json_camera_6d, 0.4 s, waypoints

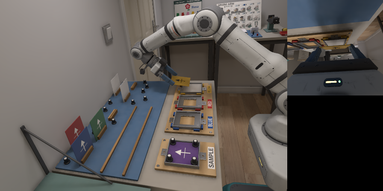R 153 -89 1010, 79 61 12, 26 -51 82, 95. Base. Camera 506, -13 -86 -48
{"arm": {"position": [0.153, -0.089, 1.010], "rotation": [-0.561, 0.612, 0.557, 0.262, -0.508, 0.821], "gripper": 0.095}, "base": [0.000, 0.000, 0.000]}

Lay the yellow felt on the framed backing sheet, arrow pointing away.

{"arm": {"position": [0.166, -0.083, 1.010], "rotation": [-0.561, 0.614, 0.555, 0.262, -0.504, 0.823], "gripper": 0.093}, "base": [0.000, 0.000, 0.000]}
